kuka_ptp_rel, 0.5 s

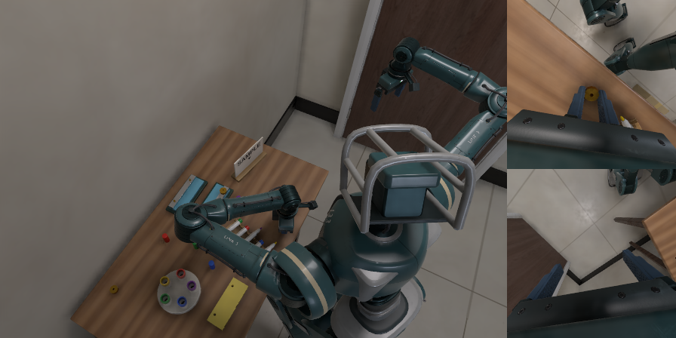R joints -3 113 14 102 115 -95 16, 367 -445 244, 0 0 -100, 0 100 0, 110. L joints 92 27 -107 132 79 -77 158, 273 66 15, 1 0 -100, -78 63 -1, 24. Torso joints 298. Base. Camera -98 441 1158, 46 -31 -83, -58 -81 -2

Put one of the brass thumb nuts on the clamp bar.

R: PTP_REL {A1 -0.03, A2 0.06, A3 0.04, A4 0.01, A5 0.04, A6 0.00, A7 0.03}
L: PTP_REL {A1 7.09, A2 4.01, A3 5.84, A4 0.07, A5 11.05, A6 -2.95, A7 -2.55}
L: GRIP(13.0)
